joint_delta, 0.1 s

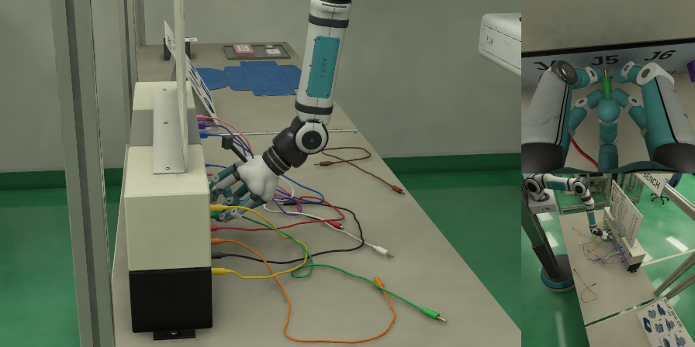R joints 29 78 94 153 41 -31, 640 -236 70, 74 -7 -67, -59 -54 -60, 23, tips 0 -24 146, 23 -8 147, 5 11 144, 13 -17 93, -14 -1 144. Torso joints 970. Base. Camera 733 1273 716, -11 -93 -35, -99 12 0

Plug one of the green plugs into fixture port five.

R500501498500500500485t500499500i499500500m490491492r500500500l512506492 B500500500
